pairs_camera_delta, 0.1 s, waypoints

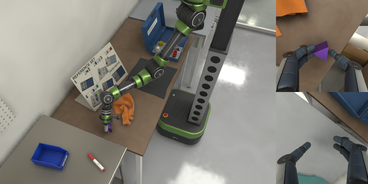R 408 -728 2158, -16 54 82, -95 13 -27, 60, tips 0 -39 145, 12 38 146, -12 38 146. L -191 227 1502, 1 62 79, -9 78 -61, 38, tips 0 28 145, 12 -27 146, -12 -27 147. Base. Camera 1363, -1 -62 -78

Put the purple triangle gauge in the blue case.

R: position x=+0 y=-1 z=+0 rotation rx=-0.1 ry=+0.0 rz=+0.0 grip=+1 thumb thumb_x=+0 thumb_y=+0 thumb_z=+0 index index_x=+0 index_y=+0 index_z=+0 middle middle_x=+0 middle_y=+0 middle_z=+0 | L: position x=+0 y=+0 z=+0 rotation rx=+0.2 ry=+0.2 rz=+0.1 grip=-8 thumb thumb_x=+0 thumb_y=-4 thumb_z=+0 index index_x=+0 index_y=+5 index_z=+0 middle middle_x=+0 middle_y=+5 middle_z=+0 | base forward=+0 left=+0 turn_left=+0.0
